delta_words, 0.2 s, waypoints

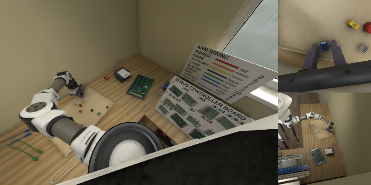R -494 666 440, 0 100 0, -3 0 -100, 30. Base. Head -15 55. Camera 689, 0 82 57, 100 0 0

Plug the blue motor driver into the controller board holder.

R right 0 tipaway 0 close 30
